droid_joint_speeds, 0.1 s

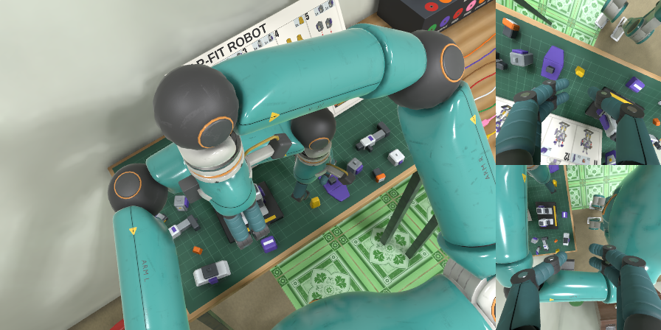R joints 158 33 -59 85 -47 112 95, 283 63 379, -3 0 -100, -99 -15 3, 32, tips 0 -26 146, 12 24 146, -12 24 147. L joints 127 27 -72 97 -82 92 -141, 405 -104 94, 2 -2 -100, -52 85 -3, 27, tips 0 23 145, 12 -22 147, -12 -21 146. Torso joints 353. Base. Camera 64 62 898, 48 -6 -88, -34 -93 -12

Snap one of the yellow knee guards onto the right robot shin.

[0.00, 0.00, 0.00, 0.00, 0.00, 0.00, 0.00, 0.74, 0.000, 0.000, 0.000, 0.000, 0.000, 0.000, 0.000, 0.000, 0.000, -0.14, -0.04, -0.12, 0.01, -0.14, -0.11, -0.14, 0.78, 0.000, 0.000, 0.000, 0.000, 0.000, 0.000, 0.000, 0.000, 0.000, 0.000, 0.000, 0.000, 0.00]
